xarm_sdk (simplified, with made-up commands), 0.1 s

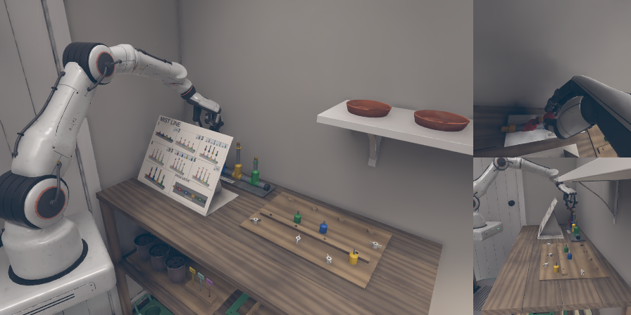R 721 370 192, 1 2 -100, 98 -22 0, 13, tips 21 49 176, 34 83 178, 9 85 177, -15 61 80, -31 60 72. Base. Camera 110 -727 639, 52 74 -41, 82 -57 2
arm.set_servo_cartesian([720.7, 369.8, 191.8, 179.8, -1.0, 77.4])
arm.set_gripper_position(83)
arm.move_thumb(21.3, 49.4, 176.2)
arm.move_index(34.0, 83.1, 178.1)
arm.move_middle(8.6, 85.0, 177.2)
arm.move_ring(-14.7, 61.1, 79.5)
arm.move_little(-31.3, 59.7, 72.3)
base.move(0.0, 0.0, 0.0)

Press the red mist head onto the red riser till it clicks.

arm.set_servo_cartesian([720.9, 376.9, 176.5, 179.6, -2.2, 77.3])
arm.set_gripper_position(0)
arm.move_thumb(22.6, 65.5, 171.2)
arm.move_index(32.1, 73.7, 175.0)
arm.move_middle(8.3, 77.2, 173.7)
arm.move_ring(-15.0, 61.6, 79.1)
arm.move_little(-30.7, 59.6, 72.3)
base.move(-0.1, -0.1, 0.0)
